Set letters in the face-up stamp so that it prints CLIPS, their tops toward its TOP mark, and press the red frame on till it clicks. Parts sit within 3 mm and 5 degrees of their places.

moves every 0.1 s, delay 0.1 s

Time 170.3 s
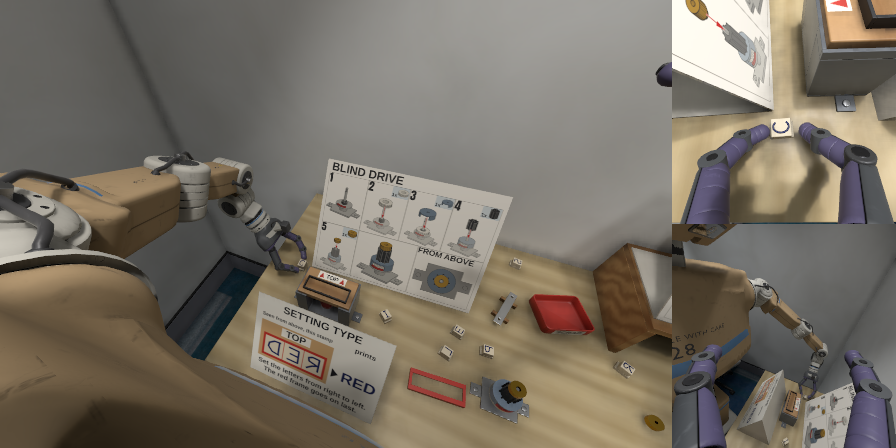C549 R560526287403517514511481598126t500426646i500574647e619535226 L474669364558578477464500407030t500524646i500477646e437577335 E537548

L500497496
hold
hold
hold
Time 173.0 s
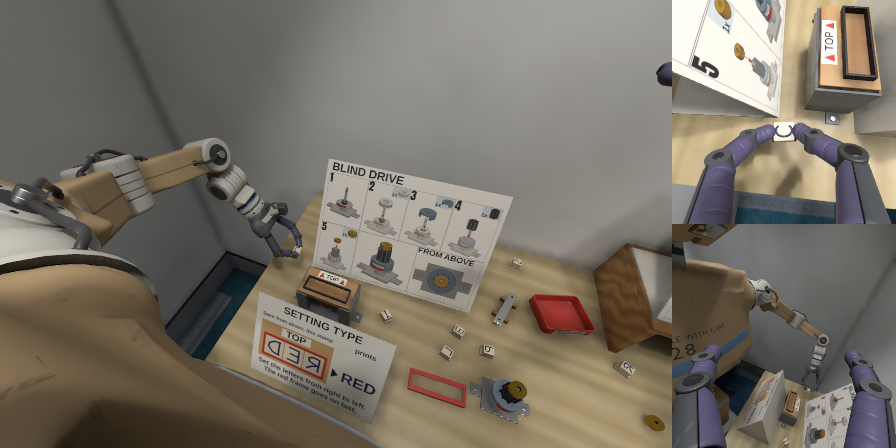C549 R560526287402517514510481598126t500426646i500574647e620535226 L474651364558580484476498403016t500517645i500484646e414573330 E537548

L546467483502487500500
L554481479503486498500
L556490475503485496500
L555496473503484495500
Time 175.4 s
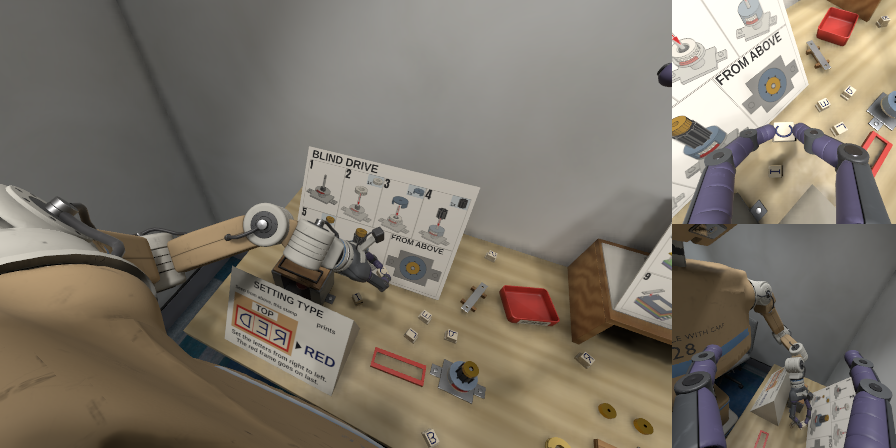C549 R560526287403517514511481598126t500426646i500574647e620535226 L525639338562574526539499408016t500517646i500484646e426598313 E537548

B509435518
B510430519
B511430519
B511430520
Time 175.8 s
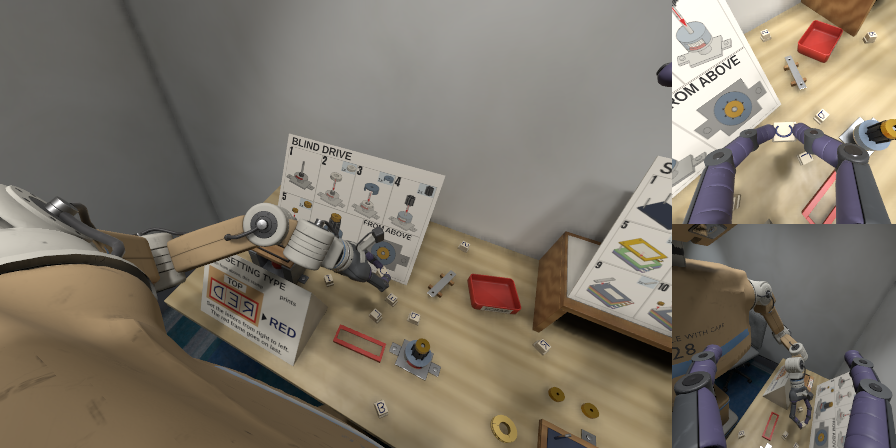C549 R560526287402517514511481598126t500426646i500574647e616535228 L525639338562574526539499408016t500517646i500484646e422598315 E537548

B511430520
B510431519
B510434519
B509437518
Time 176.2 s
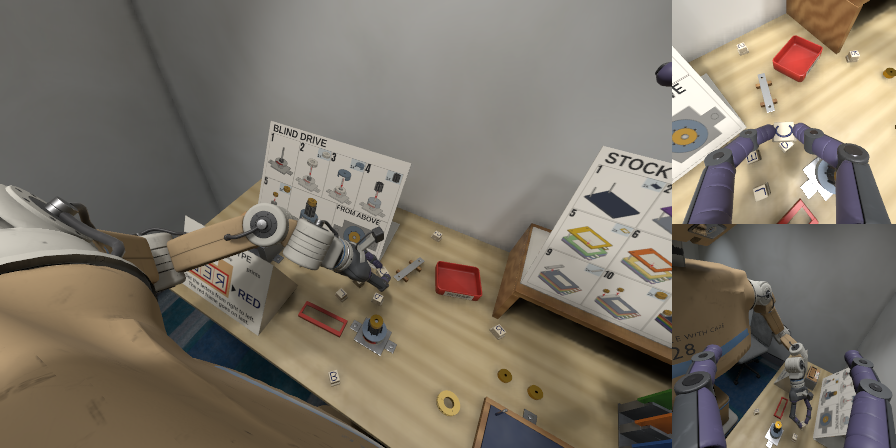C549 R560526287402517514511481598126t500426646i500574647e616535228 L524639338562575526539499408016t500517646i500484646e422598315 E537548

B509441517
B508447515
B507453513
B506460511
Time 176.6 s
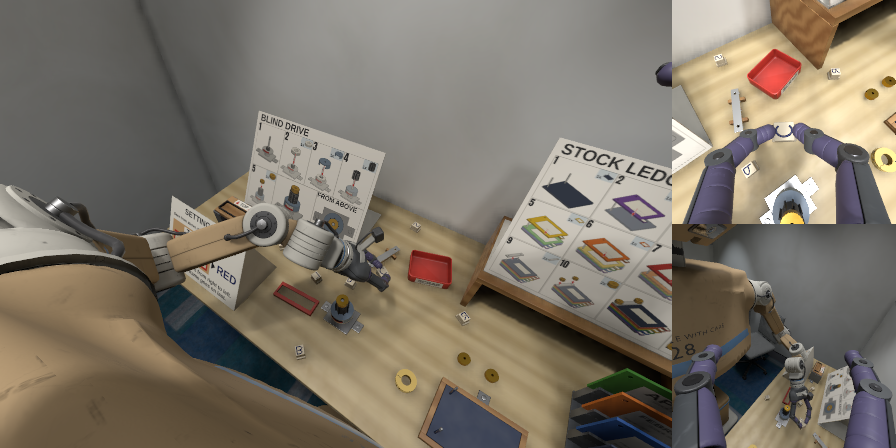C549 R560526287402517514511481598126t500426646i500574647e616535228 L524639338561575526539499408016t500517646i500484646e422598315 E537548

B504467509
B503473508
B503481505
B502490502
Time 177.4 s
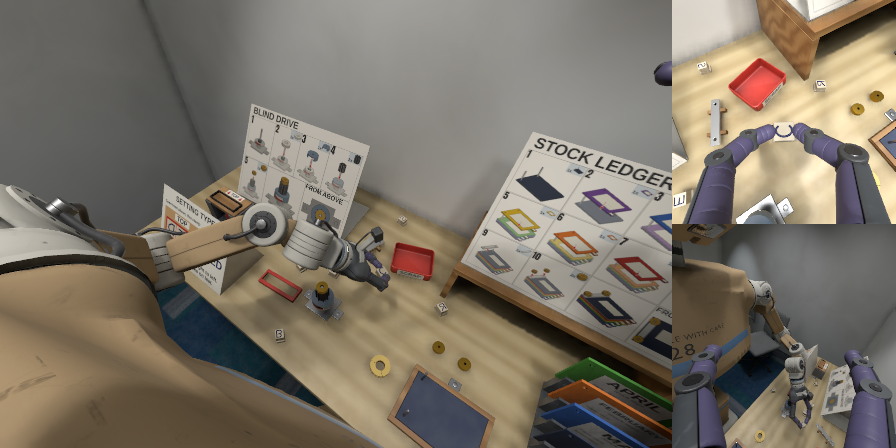C549 R560526287403517514511481598126t500426646i500574647e620535227 L524639338562574526539499408016t500517645i500484646e425597312 E537548

hold
hold
hold
hold
L492501507500494501500
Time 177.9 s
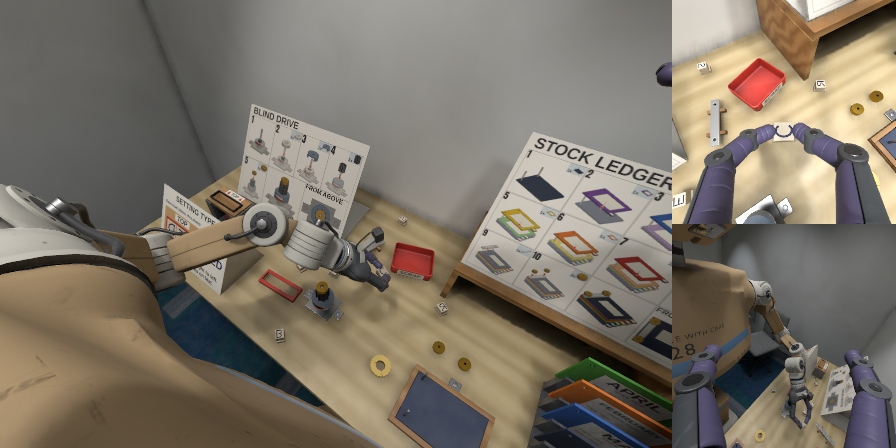C549 R560526287402517514511481598126t500426646i500574647e619535227 L524639338562575526539499408016t500517645i500484646e425598313 E537548

L484503515501488502500
L475504524501481503500
L468504531501475504500e495508484
L463503535501472504500e500515473
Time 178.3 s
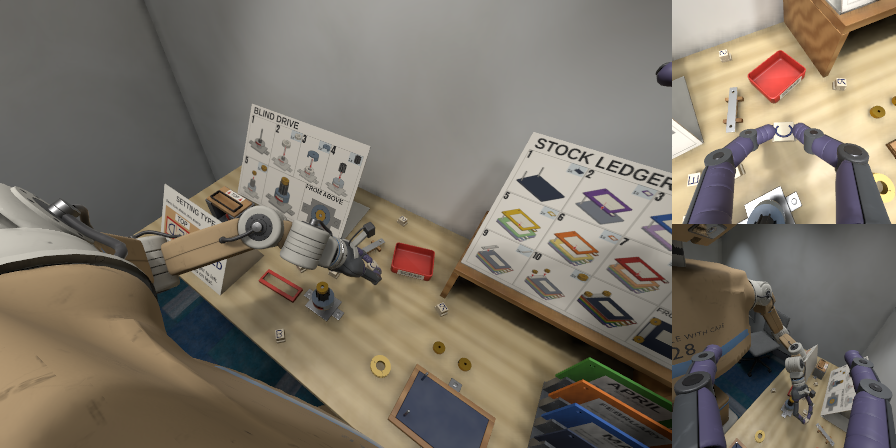C549 R560526287402517514511481598126t500426646i500574647e619535227 L518641345554576536554501416016t500517645i500484646e422598311 E537548

L458502537501469504500e502515474
L456500536501468504500e501508486
L454498536500467504500e499500500
L454495535500468503500
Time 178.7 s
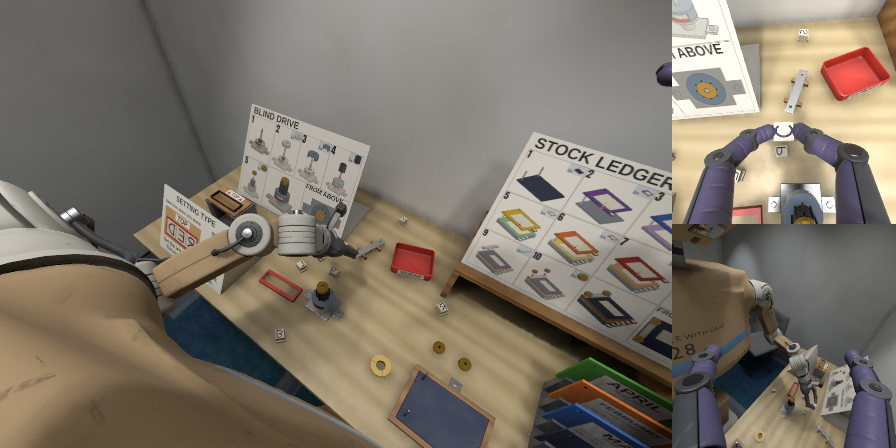C549 R560526287402517514511481598126t500426646i500574647e619535227 L500643361530578554584505447016t500517645i500484646e422603301 E537548

L453493535500469502500
L452492533500469501500
L452491532500469501500
L450490532500469500500
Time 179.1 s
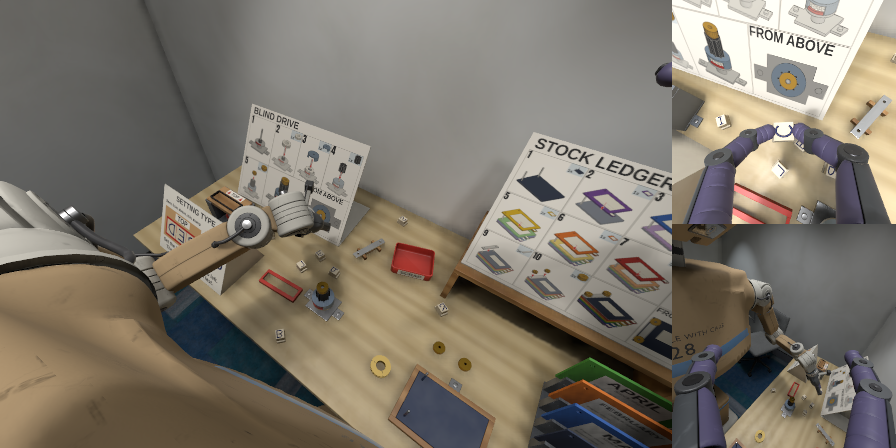C549 R560526287402517514511481598126t500426646i500574647e619535227 L480641376501580560599506489016t500517645i500484646e422602304 E537548

L450490530501469500500
L447490528501469500500
L447490526501469499500
L447491524502470499500
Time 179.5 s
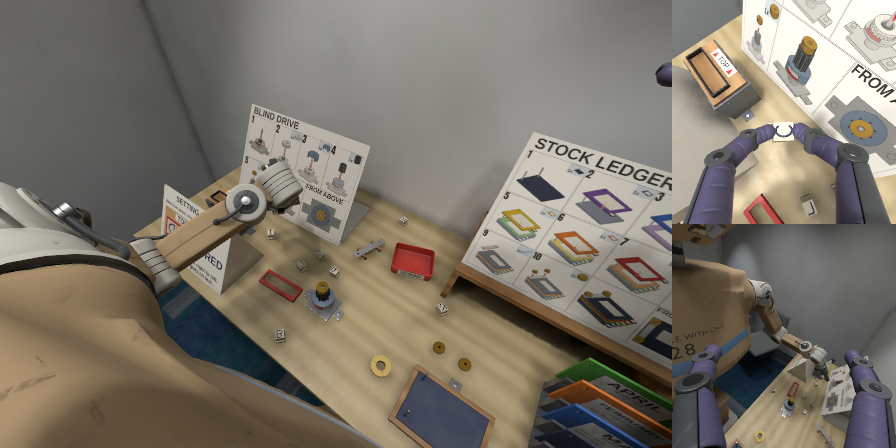C549 R560526287403517514511481598126t500426646i500574647e619535227 L454638390473580553592506539016t500517645i500484646e423598311 E537548

L447492523503470499500
L452496519504473499500
L458500514504477499500e508490516
L472507508503485500500
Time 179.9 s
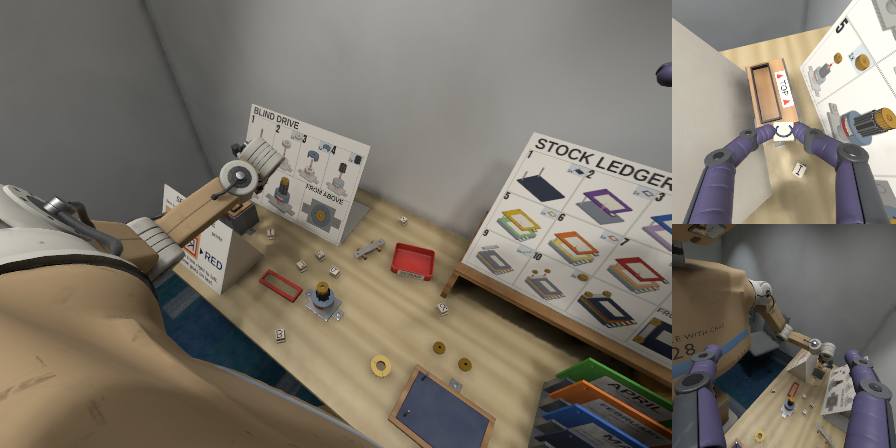C549 R560526287403517514511481598126t500426646i500574647e619535227 L435637399456579542571502570016t500517645i500484646e423594317 E537548

L486512502502492500500
L495508500
L499501499
hold
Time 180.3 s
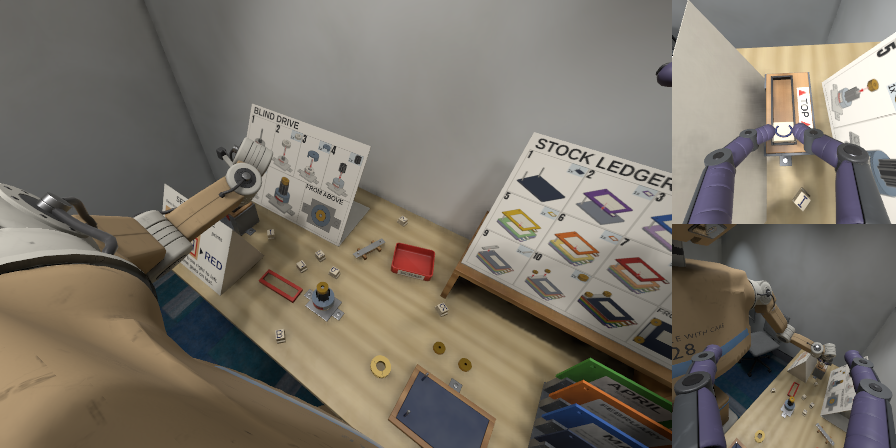C549 R560526287403517514511481598126t500426646i500574647e619535226 L426641401451579537560500580016t500517645i500484646e426593318 E537548

hold
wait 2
L500498499
L500498500
hold
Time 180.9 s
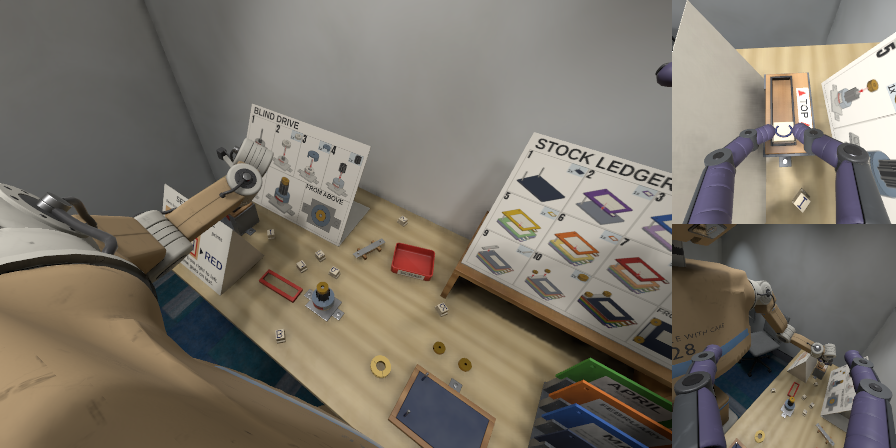C549 R560526287403517514511481598126t500426646i500574647e619535227 L426641401451579537560500580016t500517645i500484646e426593319 E537548

hold
hold
L499500497
L498503497500499500500
L498505497502499498500
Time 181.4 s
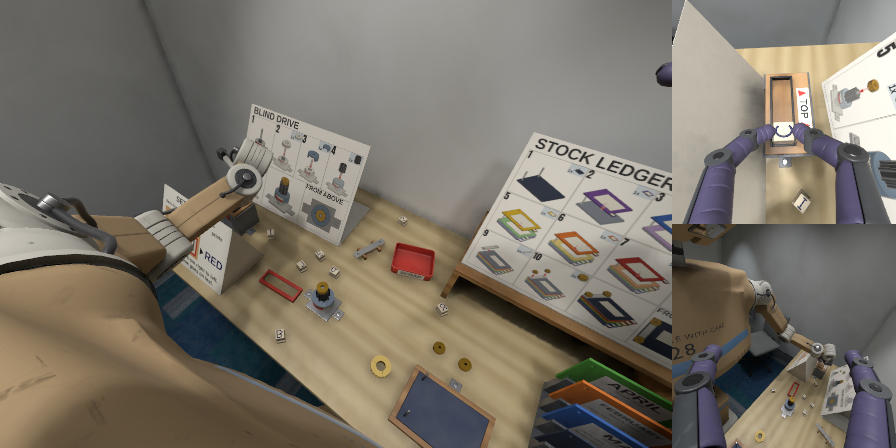C549 R560526287403517514511481598126t500426646i500574647e619535227 L426642401451579537560500580016t500517645i500484646e426593319 E537548

L499506497505500496500
L499506496507500495500
L499505497506500496500
L500504498
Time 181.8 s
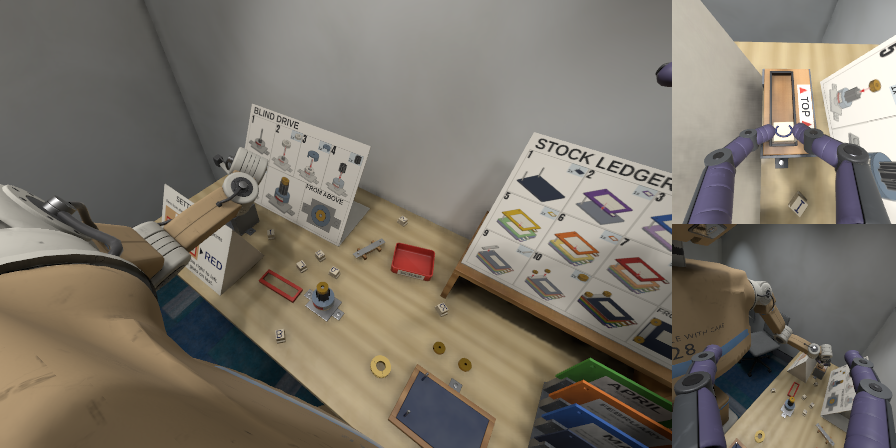C549 R560526287402517514511481598126t500426646i500574647e619535227 L426645401455579542559491580016t500517645i500484646e425596315 E537548

L500502498e507503499
L500500498501500500500e507503500
L500500497500500500500e505501501
L501501498497500502500
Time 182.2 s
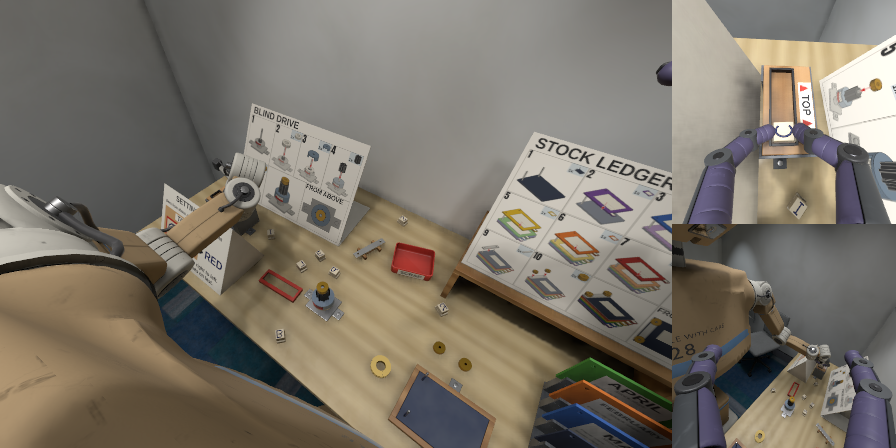C549 R560526287402517514511481598126t500426646i500574647e619535227 L426646400456579544559489580016t500517645i500484646e427597313 E537548

L501502500495500505500
L502502500494500505500
L502501500494500504500
hold
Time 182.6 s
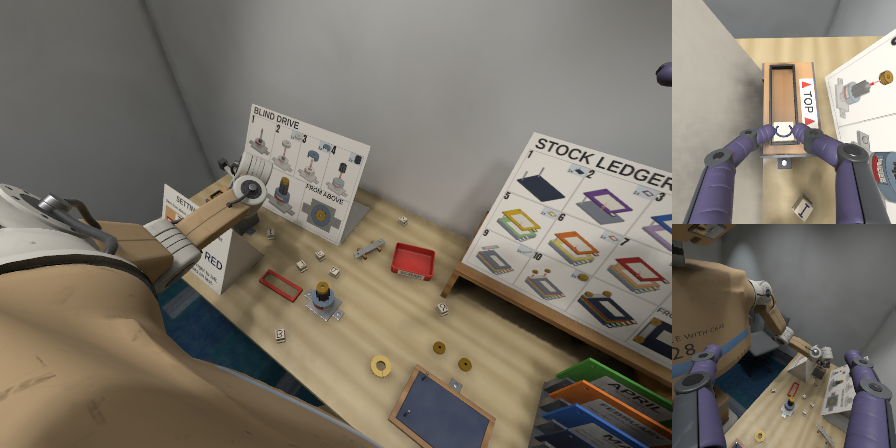C549 R560526287403517514511481598126t500426646i500574647e619535227 L426648401452579538559498581016t500517645i500484646e429596316 E537548

L501499498499500501500
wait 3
Lt500494497i500509497
L500499498t500501500i500501500
Lt500502500i500498500
Lt500504500i500496500
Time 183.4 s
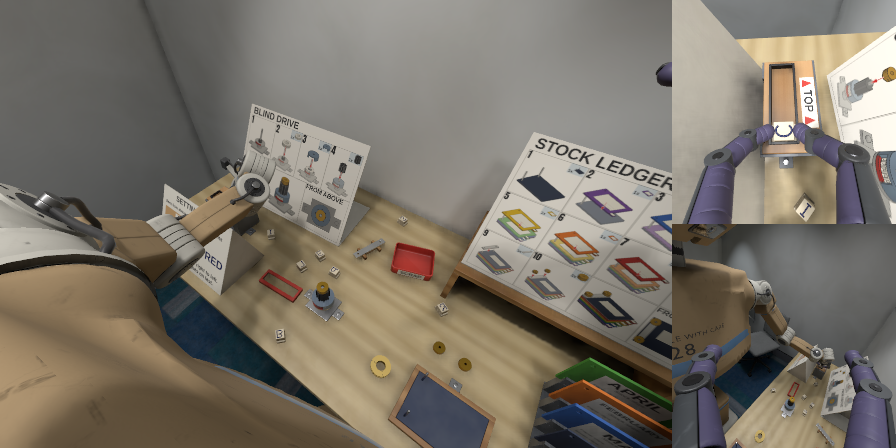C549 R560526287402517514511481598126t500426646i500574647e619535227 L426648401450579536559501581018t500518645i500483646e431595318 E537548

Lt500508500i500492500
Lt500508500i500491500
hold
Lt500502500i500497500
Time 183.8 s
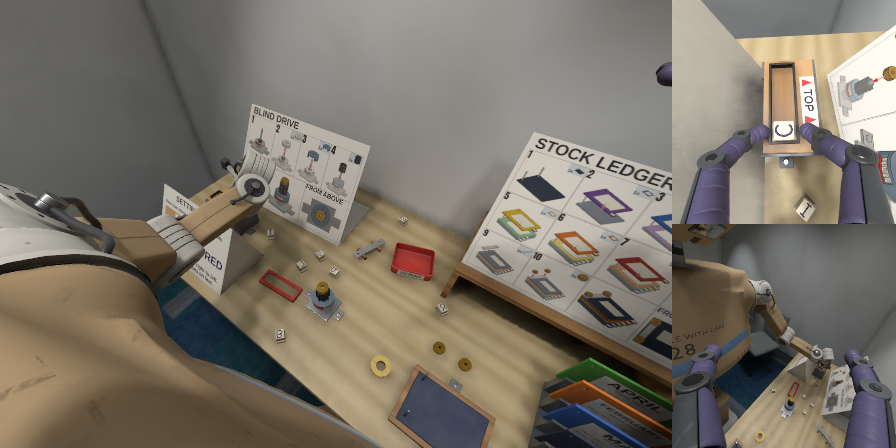C549 R560526287402517514511481598126t500426646i500574647e619535227 L426648401450579536559501581034t500526646i500475646e431595318 E537548

L500497498
L500496498
L500492499
L500487499
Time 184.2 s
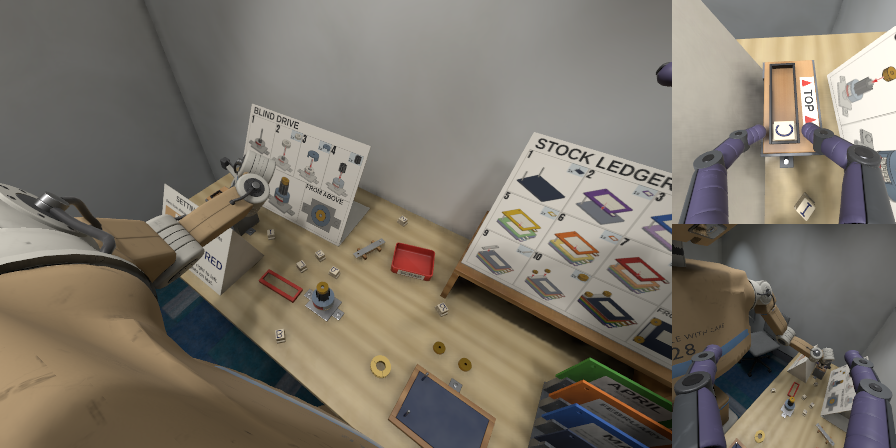C549 R560526287402517514511481598126t500426646i500574647e619535227 L426648400450579536559501581037t500527646i500473646e430595318 E537548

L498479500
L493470504
L485463511
L475458520499499501500
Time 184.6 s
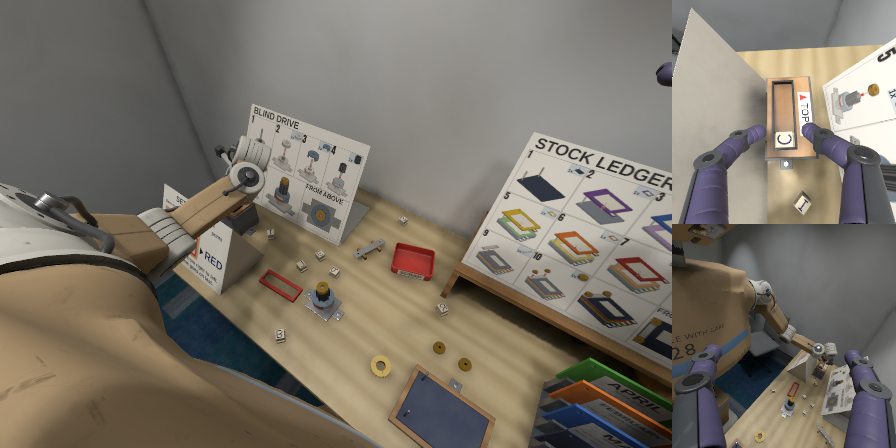C549 R560526287402517514511481598126t500426646i500574647e619535227 L424638402450579536559501580037t500527646i500473646e427593320 E537548

L469454524
L467454524500500500500
L472462518
L477469513
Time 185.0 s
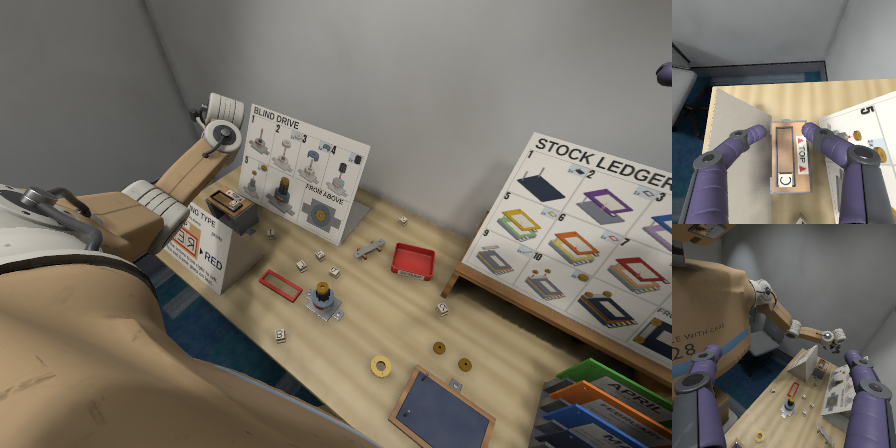C549 R560526287403517514511481598126t500426646i500574647e620535226 L410618413450579535559501581037t500527646i500473646e425583328 E537548

L486480506501500500500
L494489502
hold
hold
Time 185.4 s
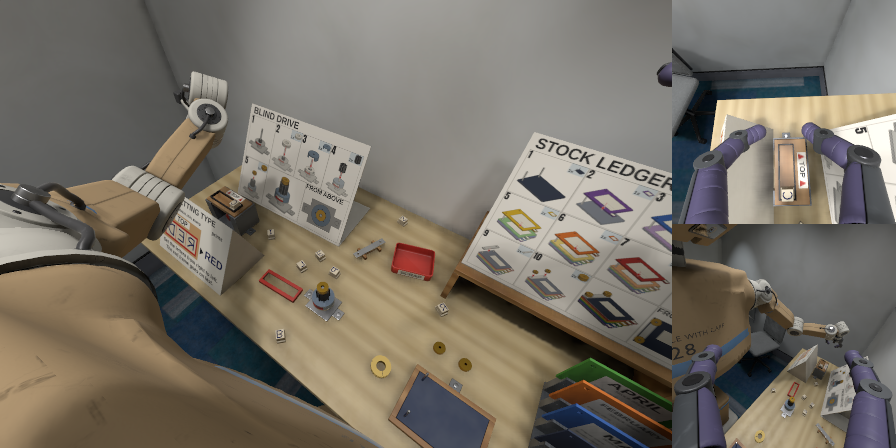C549 R560526287403517514511481598126t500426646i500574647e620535226 L406613416450579535559501581037t500527646i500473646e425580330 E537548

hold
B500501503
B501503512
B502506524
B503509536
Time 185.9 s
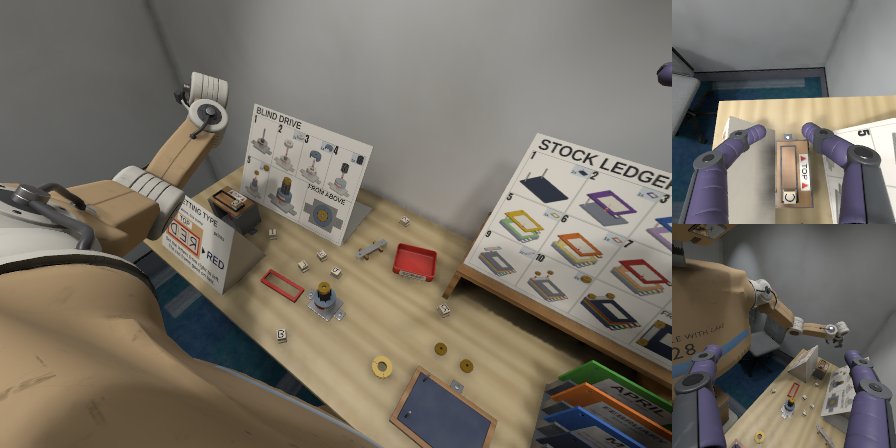C549 R560526287402517514511481598126t500426646i500574647e619535227 L406613416450579536559501581037t500527646i500473646e424580330 E537548

B504512548
B505515558
B505517566
B505519571
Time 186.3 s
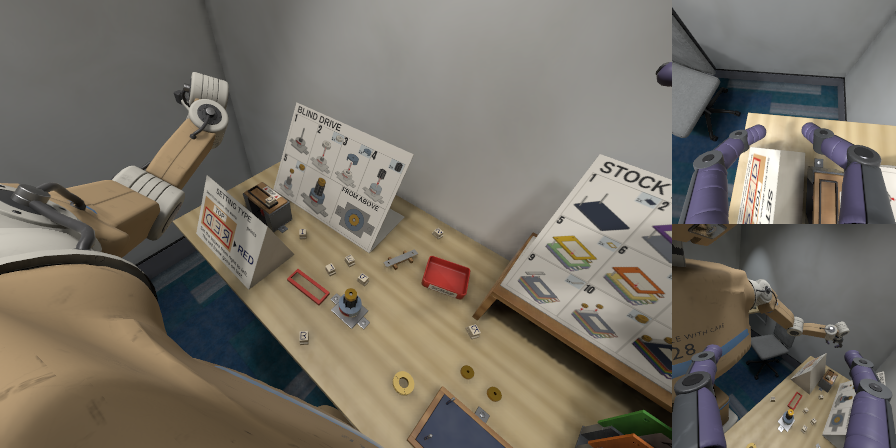C549 R560526287402517514511481598126t500426646i500574647e619535227 L406613416450579536559501581037t500527646i500473646e424580330 E537548

B506520577
B506520576
B505520576
B505519571
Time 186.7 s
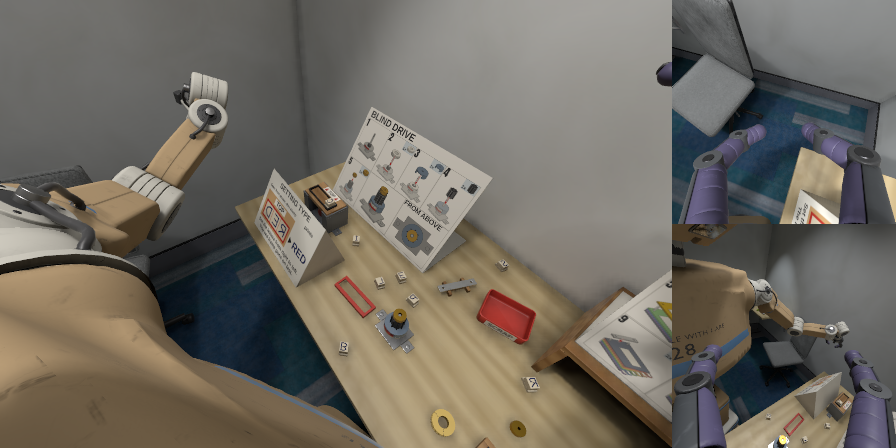C549 R560526287402517514510481598126t500426646i500574647e619535226 L406613416450579536559501581037t500527646i500473646e424580330 E537548

B505518568
B504515559
B504512548
B503510539
